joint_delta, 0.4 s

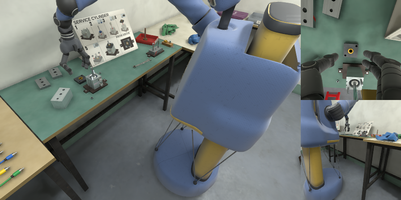R joints 128 -7 -119 86 -57 39 -76, 726 249 888, 1 1 -100, -15 -99 -1, 70, tips 0 -47 176, 15 45 178, -15 45 178. Torso joints 444. Base. Camera -19 752 1420, 33 -64 -69, -87 -49 4

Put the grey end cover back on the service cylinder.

R477498496506508475513501t500499500i500500500m500500500
